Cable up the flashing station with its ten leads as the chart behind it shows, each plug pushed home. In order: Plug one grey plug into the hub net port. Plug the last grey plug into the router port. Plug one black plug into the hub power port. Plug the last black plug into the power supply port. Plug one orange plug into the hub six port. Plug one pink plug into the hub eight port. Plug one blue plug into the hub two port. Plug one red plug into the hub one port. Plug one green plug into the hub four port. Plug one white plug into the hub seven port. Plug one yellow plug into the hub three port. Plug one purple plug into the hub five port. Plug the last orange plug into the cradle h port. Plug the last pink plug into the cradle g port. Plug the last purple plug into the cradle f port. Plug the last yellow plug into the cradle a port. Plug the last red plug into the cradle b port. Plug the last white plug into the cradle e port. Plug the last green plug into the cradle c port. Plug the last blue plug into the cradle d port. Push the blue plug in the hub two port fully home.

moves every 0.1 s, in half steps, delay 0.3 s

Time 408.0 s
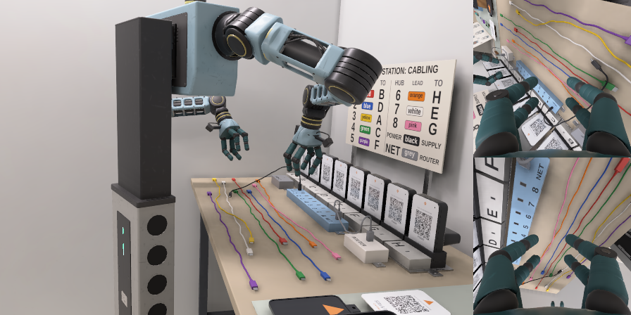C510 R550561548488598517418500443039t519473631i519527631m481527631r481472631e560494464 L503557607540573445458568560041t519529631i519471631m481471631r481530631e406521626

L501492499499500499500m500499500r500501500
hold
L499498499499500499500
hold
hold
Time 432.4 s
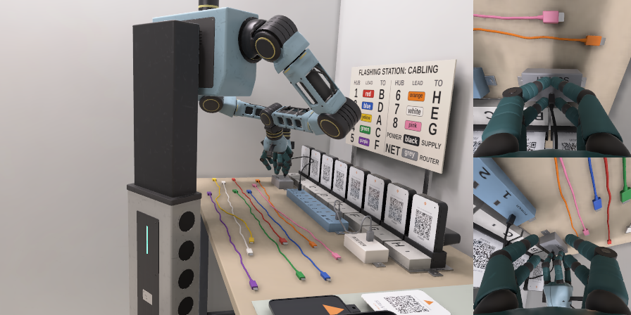C510 R539572616516587547405500531038t519473631i519527631m481527631r481473631e570519525 L547585653500600499479501598000t519504631i519491631m481488631r481511631e474512637

hold
L497502500
hold
L497502500501500499500
hold
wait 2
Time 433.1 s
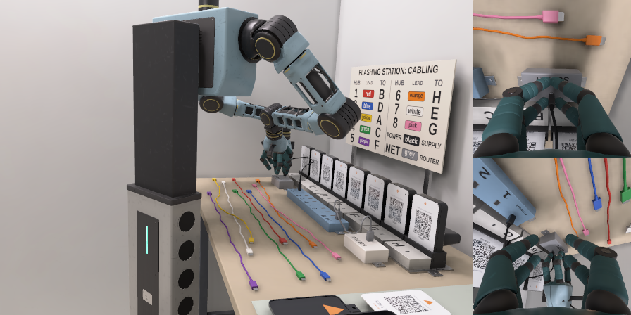C510 R539572616516587547405500531038t519473631i519527631m481527631r481473631e570519525 L547586653500600499479501598000t519504631i519491631m481488631r481511631e475512637

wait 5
Lt500516500i500489500m500515493r500485493
hold
Lt500514500i500489500
hold
hold
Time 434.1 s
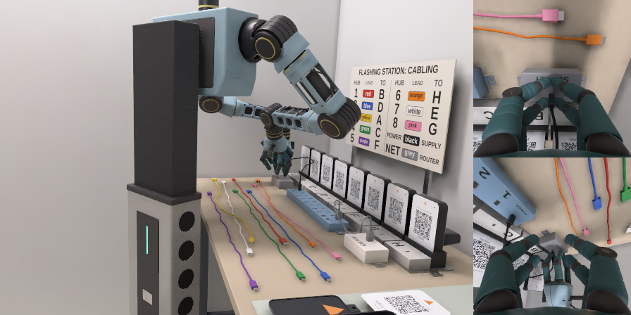C510 R539572616516587547405500531038t519473631i519527631m481527631r481473631e570519525 L547586653500600499479501598000t519507631i519490630m481488631r481511630e474513637

hold
Lt500499500i500501500
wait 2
Lt500496500i500503501m500498501r500502501
Lt500496500i500503501
Lt500496501i500504501
Lt500496500i500505500
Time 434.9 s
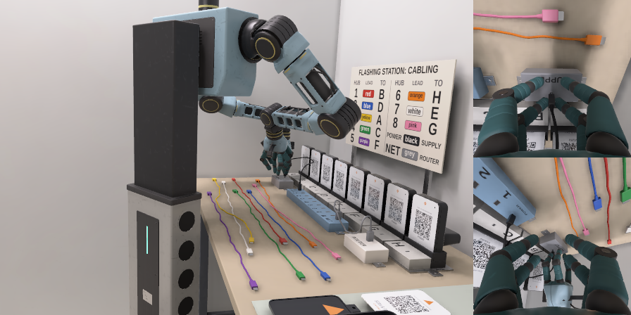C510 R539572616516587547405500531038t519473631i519527631m481527631r481473631e570519525 L547586653500600499479501598023t519520631i519480630m481488630r481510630e474513637

Lt500495500i500506500
Lt500494500i500506500
Lt500495500i500506500
Lt500495500i500506500
Lt500494500i500506500
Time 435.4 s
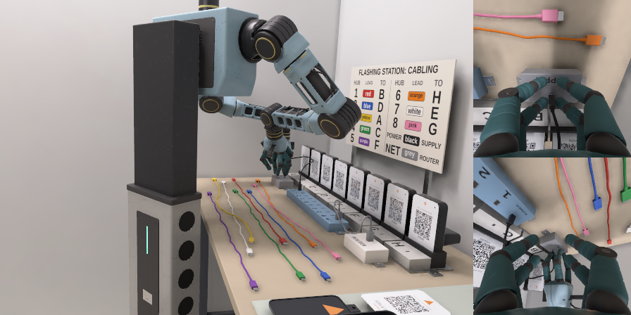C510 R539572616516587547405500531038t519473631i519527631m481527631r481473631e570519525 L547586653500600499479501598011t519513631i519486631m481486631r481513631e474513637

Lt500497499i500504499m500504499r500495499
Lt500490494i500516491m500518492r500482492
Lt500488492i500520487m500522489r500478488
Lt500495497i500510494m500512495r500488495
Lt500501500i500501499m500503499r500497499
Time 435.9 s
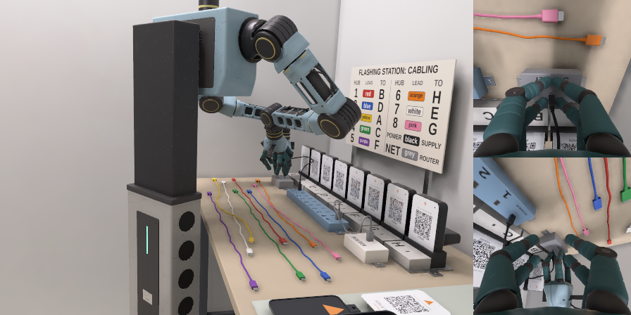C510 R539572616516587547405500531038t519473631i519527631m481527631r481473631e570519525 L547586653500600499479501598000t519506632i519493632m481487631r481512631e474513637

hold
Li500501499r500496498
hold
hold
Li500502499
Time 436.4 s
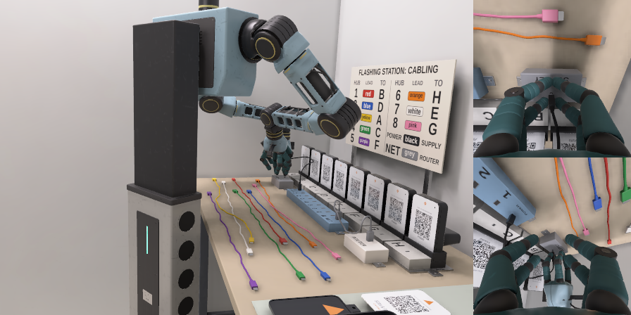C510 R539572616516587547405500531038t519473631i519527631m481527631r481473631e570519525 L547586653500600499479501598000t519507630i519494630m481488631r481511631e474513637

Lt500492496i500512494m500514493r500486493
Lt500482490i500527483m500529483r500471483
Lt500480488i500530479m500533479r500467479
Lt500487493i500521487m500524487r500476487
Lt500494497i500511494m500515493r500485493
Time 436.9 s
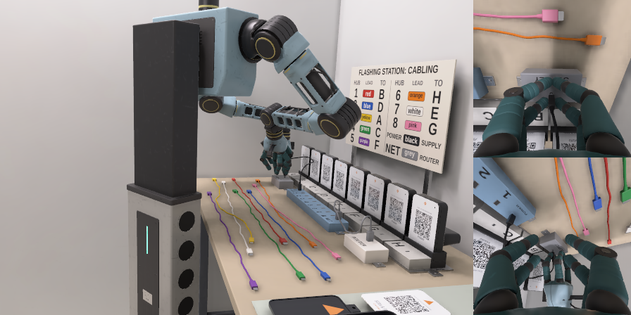C510 R539572616516587547405500531038t519473631i519527631m481527631r481473631e570519525 L547586653500600499479501598000t519507630i519494630m481488631r481511631e474513637

Lt500501500i500501499m500506498r500494498
Lt500503501i500498500m500503499r500497499
hold
Lt500501500
Lt500491496i500514493m500517492r500482492
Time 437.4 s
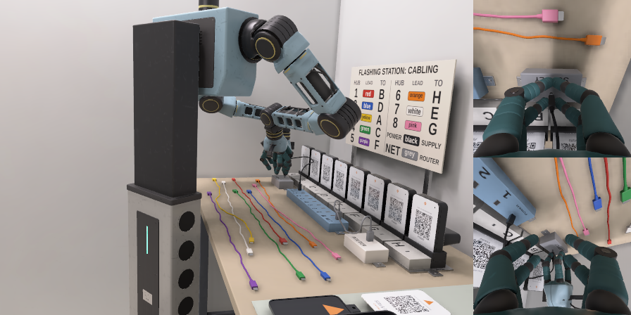C510 R539572616516587547405500531038t519473631i519527631m481527631r481473631e570519525 L547586653500600499479501598000t519506629i519494629m481488630r481510630e474513637

Lt500481489i500528481m500531481r500469480
Lt500476484i500533473m500539472r500462471
Lt500482489i500526480m500533479r500468478
Lt500489493i500518488m500525486r500476486
Lt500495497i500509494m500516492r500484492
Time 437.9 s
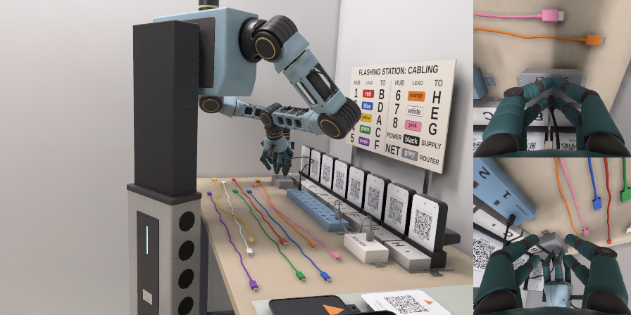C510 R539572616516587547405500531038t519473631i519527631m481527631r481473631e570519525 L547586653500600499479501598000t519506629i519495628m481488630r481510630e474513637

Lt500502501i500499500m500507498r500493498
Lt500504502i500496502m500503499r500497499
hold
Lt500499499i500502498m500509496r500491496
Lt500487492i500519488m500525487r500475486
Lt500477485i500532475m500537474r500463473
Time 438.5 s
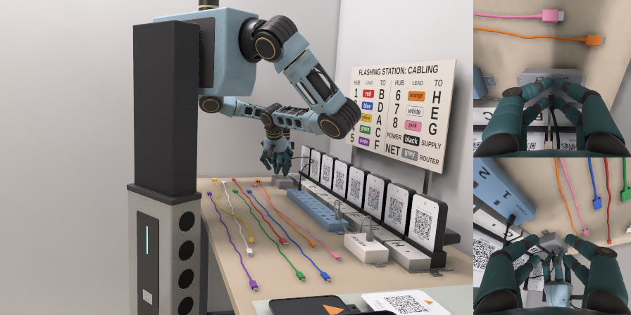C510 R539572616516587547405500531038t519473631i519527631m481527631r481473631e570519525 L547586653500600499479501598000t519509630i519493629m481488631r481511631e474513637

Lt500480487i500529478m500536475
Lt500487493i500520487m500528483r500471482
Lt500493497i500511493m500520490r500479489
Lt500499500i500502499m500511495r500488495
Lt500505502i500494503m500503499r500497499
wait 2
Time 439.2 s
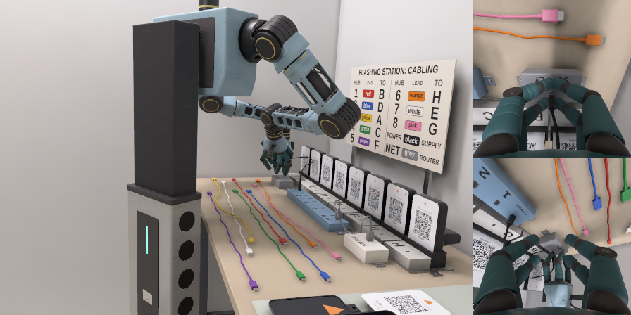C510 R539572616516587547405500531038t519473631i519527631m481527631r481473631e570519525 L547586653500600499479501598000t519506628i519496627m481489630r481510630e474513637

Lt500492496i500511494m500517492r500482491
Lt500481490i500527482m500531481r500468480
Lt500475485i500534473m500538472r500461471
Lt500481489i500527480m500535476r500465475
Lt500488493i500519487m500528483r500472483
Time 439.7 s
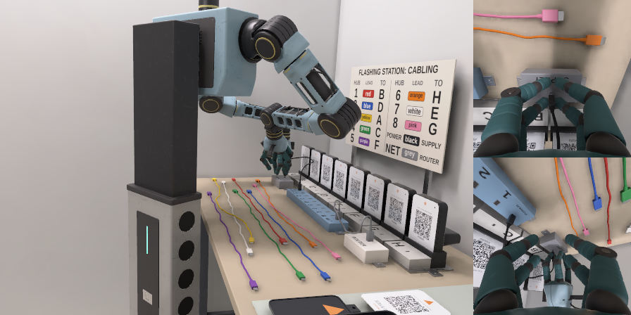C510 R539572616516587547405500531038t519473631i519527631m481527631r481473631e570519525 L547586653500600499479501598001t519509629i519492629m481488631r481511631e474513637

Lt500494497i500511494m500520490r500481490
Lt500501500i500502499m500511495r500490495
Lt500505503i500494503m500503499r500497499
Lt500505502i500494502
hold
Lt500494497i500508496m500514494r500485493
Lt500482491i500525485m500529484r500471483
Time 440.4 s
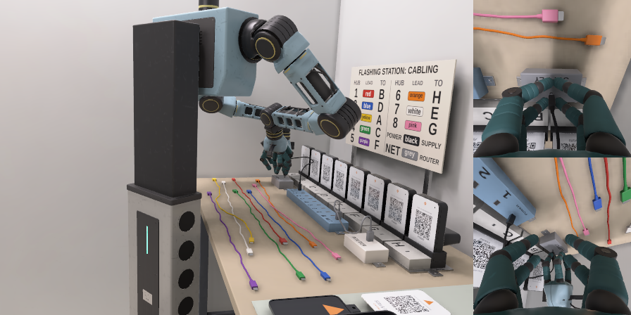C510 R539572616516587547405500531038t519473631i519527631m481527631r481473631e570519525 L547586653500600499479501598000t519509629i519493628m481488630r481511631e474513637

Lt500474485i500534474m500538472r500461471
Lt500482489i500526481m500534477r500466476
Lt500488494i500517489m500526485r500473484
Lt500495498i500509495m500518491r500482491
Lt500501501i500499500m500508497r500491496
Lt500505502i500494503m500503499r500497499
hold
Lt500502501i500498501m500506498r500494498
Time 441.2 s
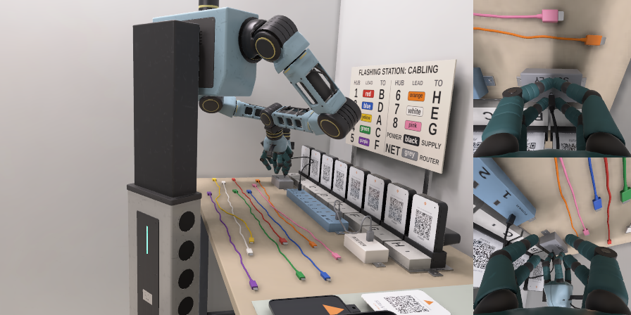C510 R539572616516587547405500531038t519473631i519527631m481527631r481473631e570519525 L547586653500600499479501598000t519507628i519496627m481489630r481510631e474513637

Lt500489494i500516491m500522489r500478488
Lt500478487i500530478m500535477r500465476
Lt500477485i500531475m500538472r500462471
Lt500483490i500524482m500533478r500467477
Lt500490494i500515490m500525485r500474485
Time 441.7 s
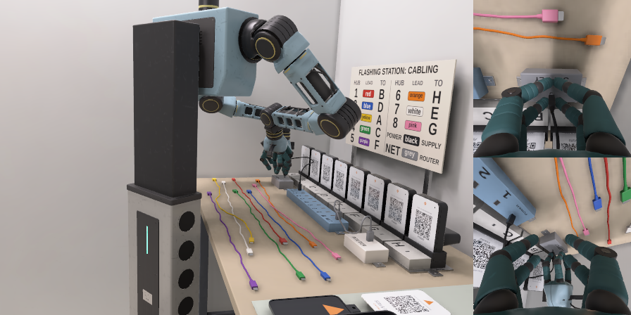C510 R539572616516587547405500531038t519473631i519527631m481527631r481473631e570519525 L547586653500600499479501598000t519507628i519496627m481489631r481510631e474513637

Lt500496499i500507497m500517492r500483492
Lt500502501i500498501m500507497r500492497
Lt500505503i500493503m500503499r500496499
Lt500505502
Lt500502501i500497502
Lt500489495i500516492m500520490r500479489
Lt500477487i500530479m500534478r500466477
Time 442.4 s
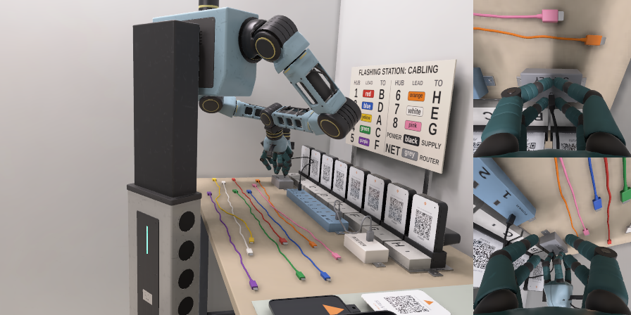C510 R539572616516587547405500531038t519473631i519527631m481527631r481473631e570519525 L547586653500600499479501598001t519510629i519493628m481488631r481511631e474513637

Lt500475485i500533475m500538472r500462471
Lt500481489i500526481m500535476r500466476
Lt500488494i500518489m500527484r500473484
Lt500494497i500510494m500519490r500482490
Lt500501500i500501500m500510496r500491496
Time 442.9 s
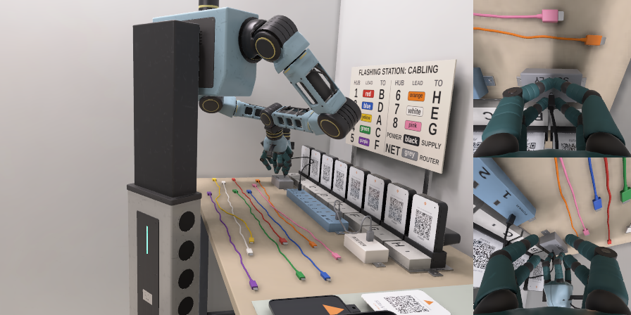C510 R539572616516587547405500531038t519473631i519527631m481527631r481473631e570519525 L547586653500600499479501598000t519506628i519497626m481489630r481509630e474513637

Lt500505502i500494503m500503499r500497499
hold
Li500495502
Lt500489495i500514492m500521490r500480490
Lt500478487i500529479m500534478r500466477
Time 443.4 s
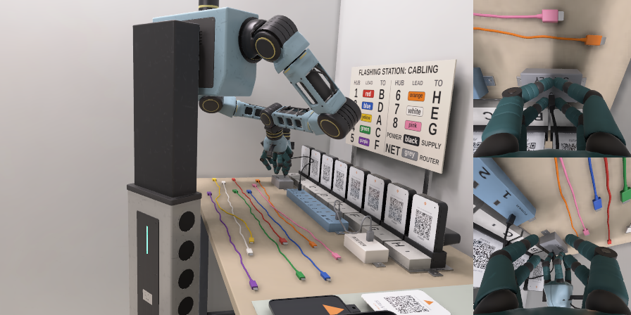C510 R539572616516587547405500531038t519473631i519527631m481527631r481473631e570519525 L547586653500600499479501598000t519510629i519494628m481488631r481511631e474513637

Lt500476485i500533474m500539472r500462471
Lt500482489i500526481m500535476r500466476
Lt500488494i500518489m500527484r500473484
Lt500494498i500509495m500519491r500481491
Lt500501501i500501500m500510496r500491496
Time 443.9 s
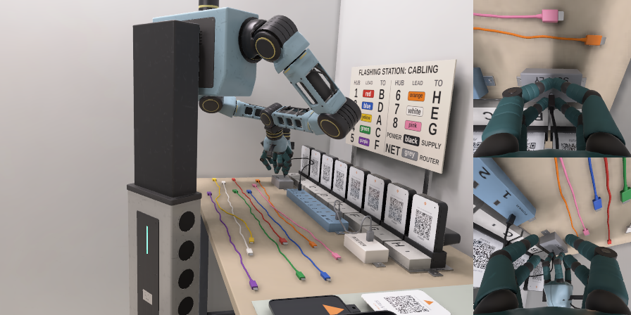C510 R539572616516587547405500531038t519473631i519527631m481527631r481473631e570519525 L547586653500600499479501598000t519506627i519496626m481489630r481509630e474513637

Lt500505502i500494503m500503499r500497499
hold
hold
Lt500490495i500514492m500521490r500480490
Lt500479488i500529480m500534478r500466478
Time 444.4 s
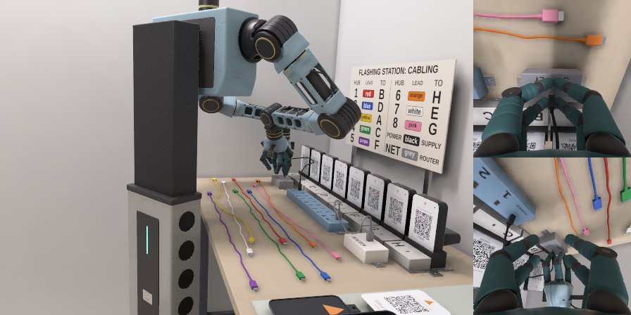C510 R539572616516587547405500531038t519473631i519527631m481527631r481473631e570519525 L547586653500600499479501598000t519510629i519493628m481488631r481511631e474513637

Lt500476485i500533474m500539471r500462471
Lt500482489i500526481m500535476r500466476
Lt500488494i500518489m500527484r500473484
Lt500494498i500509495m500519491r500481491
Lt500501501i500499500m500510496r500491496
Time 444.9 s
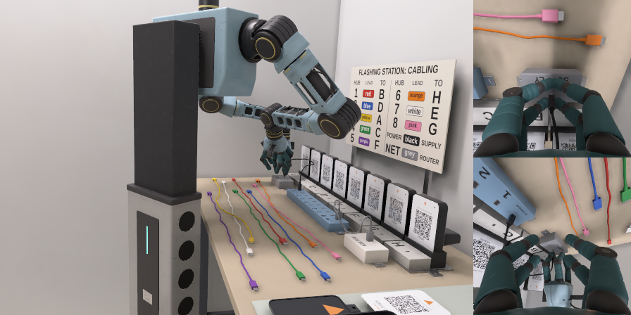C510 R539572616516587547405500531038t519473631i519527631m481527631r481473631e570519525 L547586653500600499479501598000t519506627i519497626m481489631r481509630e474513637

Lt500505503i500493503m500503499r500497499
Lt500504502
Lm500504498
Lt500489494i500515492m500521489r500480489
Lt500478487i500530480m500534478r500466478
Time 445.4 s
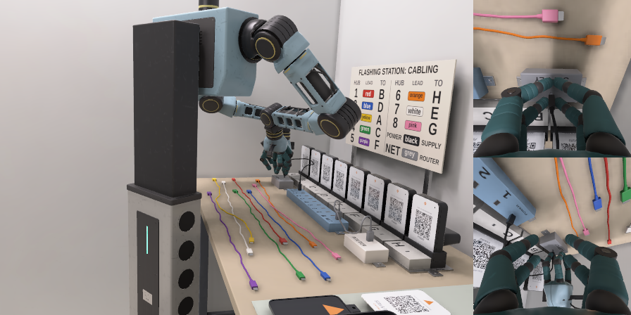C510 R539572616516587547405500531038t519473631i519527631m481527631r481473631e570519525 L547586653500600499479501598001t519510629i519493628m481488631r481511631e474513637

Lt500476485i500534474m500538472r500462471
Lt500482489i500526481m500534476r500466476
Lt500488494i500518488m500527484r500473484
Lt500494498i500509495m500519491r500482491
Lt500501501i500500499m500510496r500491496
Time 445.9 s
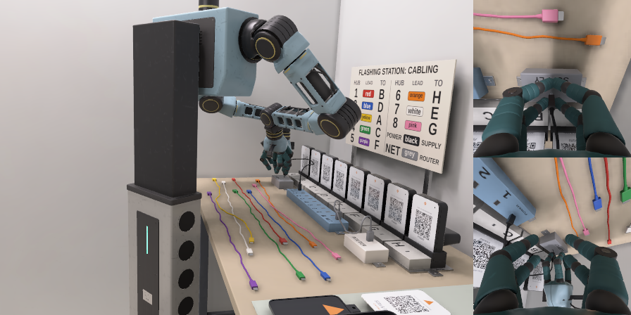C510 R539572616516587547405500531038t519473631i519527631m481527631r481473631e570519525 L547586653500600499479501598000t519506627i519497626m481489630r481509630e474513637

Lt500505502i500493503m500503499r500497499
hold
hold
Lt500492496i500512494m500518492r500483492
Lt500482491i500525485m500529484r500471483
Lt500480489i500528482m500532480r500468480
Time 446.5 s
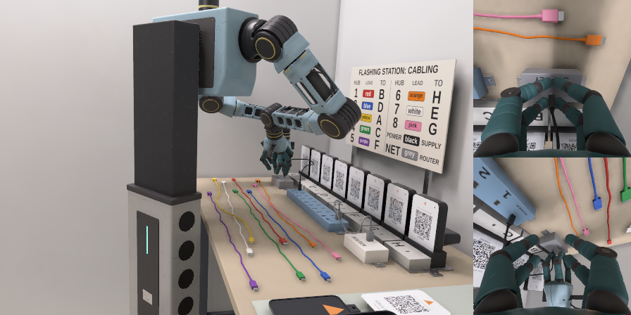C510 R539572616516587547405500531038t519473631i519527631m481527631r481473631e570519525 L547586653500600499479501598002t519510629i519492628m481487631r481511631e474513637

Lt500487493i500519488m500527484r500473484
Lt500494498i500510495m500518491r500482491
Lt500500501i500501500m500509496r500491496
Lt500504503i500495503m500503499r500497499
Lt500504502i500495502
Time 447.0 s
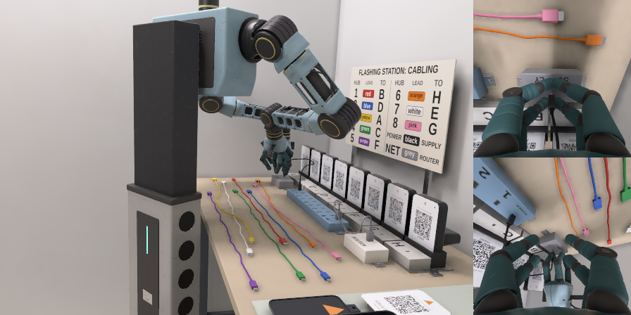C510 R539572616516587547405500531038t519473631i519527631m481527631r481473631e570519525 L547586653500600499479501598000t519506628i519496626m481489631r481510630e474513637

hold
Lt500493497i500509496m500515494r500486494
Lt500484492i500521488m500526486r500475486
Lt500480489i500527483m500531481r500469481
Lt500486492i500521487m500528483r500472483
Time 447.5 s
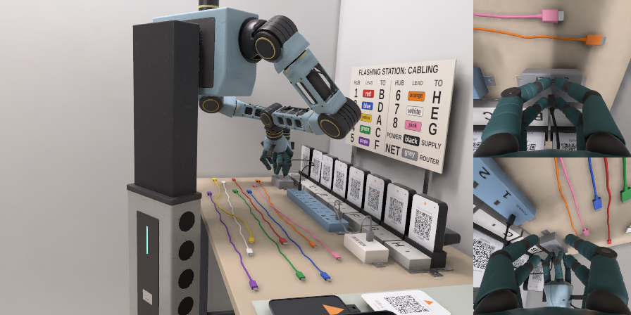C510 R539572616516587547405500531038t519473631i519527631m481527631r481473631e570519525 L547586653500600499479501598003t519511630i519492629m481487631r481511631e474513637

Lt500492496i500512494m500519490r500481490
Lt500499500i500502499m500510496r500490496
Lt500504502i500495502m500503499r500497499
Lt500504501
hold
